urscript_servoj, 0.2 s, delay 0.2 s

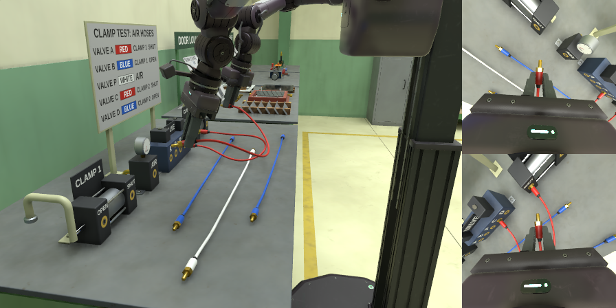R joints 92 44 -109 114 -68 -23 14, 473 -164 155, 30 -3 -95, -57 -80 -16, 14. L joints 104 60 -124 114 -57 -17 -6, 481 273 154, 31 2 -95, 55 -82 16, 14. Torso joints 810. Base. Camera 241 1004 382, 18 -93 -32, -98 -19 0
servoj([1.6025, 0.7648, -1.8945, 1.9827, -1.1895, -0.3985, 0.2457]) # right
rq_move(223) # right
servoj([1.8082, 1.0515, -2.1592, 1.9938, -0.9894, -0.3016, -0.0975]) # left
rq_move(223) # left
set_torso([0.810])
set_base([0.000, 0.000, 0.0000])

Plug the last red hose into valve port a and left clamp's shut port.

servoj([1.5556, 0.4883, -1.8689, 1.8356, -1.0993, -0.3789, 0.1021]) # right
rq_move(255) # right
servoj([1.7622, 1.2133, -2.1407, 1.9290, -0.8609, -0.1955, -0.5725]) # left
rq_move(255) # left
